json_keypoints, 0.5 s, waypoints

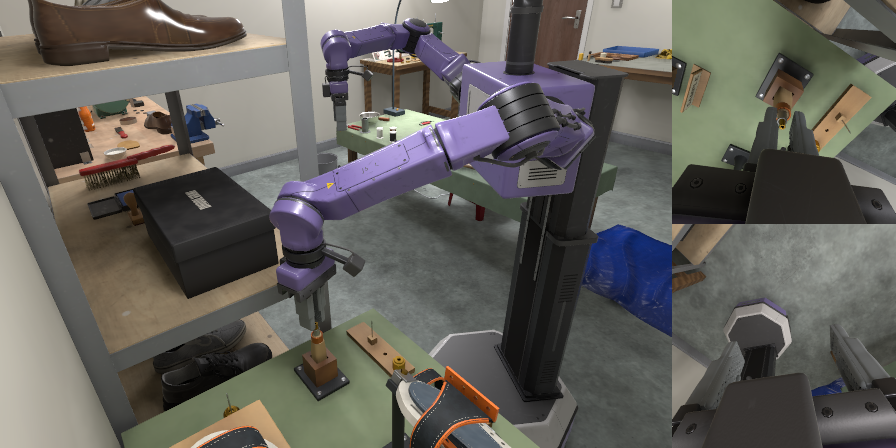R 452 -280 1076, 0 0 -100, 0 -100 0, 94. L 571 440 941, 0 0 -100, -66 -75 0, 16. Base. Camera 547 1048 1454, -4 -88 -48, -100 8 -6
{"right": {"points": [452.3, -280.4, 1196.4, 452.3, -223.3, 1076.4, 452.3, -337.3, 1076.3]}, "left": {"points": [571.7, 439.4, 1060.9, 559.6, 425.8, 940.9, 583.4, 453.2, 940.9]}, "base": [0.0, 0.0, 0.000]}

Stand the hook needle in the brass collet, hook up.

{"right": {"points": [452.6, -280.4, 1196.3, 452.6, -223.3, 1076.3, 452.5, -337.3, 1076.2]}, "left": {"points": [571.1, 439.9, 1054.2, 558.7, 425.8, 934.2, 583.4, 454.2, 934.2]}}
